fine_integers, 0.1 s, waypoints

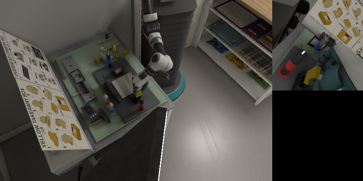R 553 -330 940, 5 -16 -99, 34 -93 16, 18, tips 15 23 124, 15 68 125, 7 46 62, -10 42 56, -22 42 51. Base. Camera 1152 -463 1948, -52 10 -85, 21 98 -1
55345,-33042,93967,29344,5143,292,1833,1543,2333,12430,1542,6775,12518,660,4556,6242,-1004,4233,5615,-2191,4189,5115,0,0,0

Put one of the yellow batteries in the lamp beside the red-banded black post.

55263,-33180,92320,29243,5101,417,299,1843,4533,11830,1827,4696,11888,664,4478,6326,-1008,4292,5548,-2118,4095,5109,3,-18,4
